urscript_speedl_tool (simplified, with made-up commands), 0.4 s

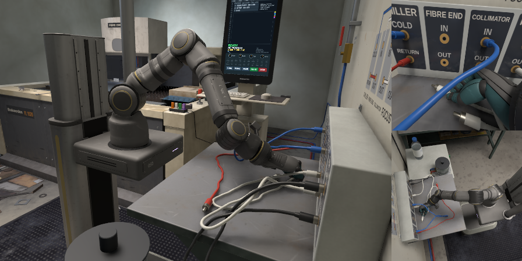R 273 307 627, 52 74 43, 73 -11 -68, 0, tips 16 30 105, 14 45 106, 5 37 61. Base. Camera 318, 1 28 96, 100 -3 0

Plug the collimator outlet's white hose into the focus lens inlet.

speedl(in_tool([0.000, 0.000, 0.000, 0.00, 0.00, 0.00]), a=5)
rq_move(255)
set_thumb([-0.003, -0.006, 0.001])
set_index([-0.001, 0.007, 0.004])
set_middle([0.000, 0.000, -0.006])
set_base([0.000, 0.000, 0.000])
